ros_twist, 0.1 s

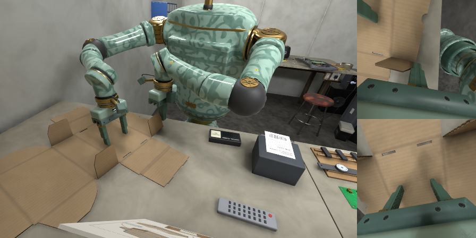R 518 -88 16, 0 12 -99, 100 5 0, 69. L 355 -9 51, -1 0 -100, -100 -5 1, 0. Base. Camera 819 359 414, -72 -46 -53, -57 82 6

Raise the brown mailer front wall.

right_twist: {linear: {x: 0.000, y: 0.000, z: 0.000}, angular: {x: 0.00, y: 0.00, z: 0.00}}
right_gripper: {position: 0.070}
left_twist: {linear: {x: 0.044, y: -0.001, z: 0.056}, angular: {x: 0.00, y: 0.00, z: 0.00}}
left_gripper: {position: 0.000}
cmd_vel: {linear: {x: 0.000, y: 0.000}, angular: {z: 0.00}}
